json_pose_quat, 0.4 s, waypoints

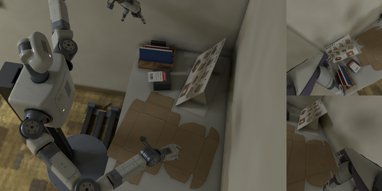R 659 -85 195, 12 10 -99, 76 63 16, 72, tips 15 -12 123, 15 105 124, 6 44 75, -10 40 66, -22 39 60. L 356 494 512, 0 0 -100, -100 0 0, 72, tips 15 12 123, 15 -105 124, 6 -43 74, -10 -40 66, -21 -39 59. Camera 686 -720 1793, -13 51 -85, 98 20 -3
{"right": {"position": [0.659, -0.085, 0.195], "rotation": [0.033, 0.423, 0.903, 0.072], "gripper": 0.072, "thumb": [0.015, -0.012, 0.123], "index": [0.015, 0.105, 0.124], "middle": [0.006, 0.044, 0.075], "ring": [-0.010, 0.040, 0.066], "little": [-0.022, 0.039, 0.060]}, "left": {"position": [0.356, 0.494, 0.512], "rotation": [0.000, 0.708, -0.706, 0.000], "gripper": 0.072, "thumb": [0.015, 0.012, 0.123], "index": [0.015, -0.105, 0.124], "middle": [0.006, -0.043, 0.074], "ring": [-0.010, -0.040, 0.066], "little": [-0.021, -0.039, 0.059]}}

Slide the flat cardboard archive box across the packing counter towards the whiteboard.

{"right": {"rotation": [0.034, 0.423, 0.903, 0.072], "index": [0.015, 0.106, 0.124], "middle": [0.006, 0.044, 0.074], "little": [-0.021, 0.039, 0.060]}, "left": {"position": [0.508, 0.469, 0.490], "rotation": [-0.122, 0.616, -0.777, 0.036], "index": [0.015, -0.106, 0.124]}}
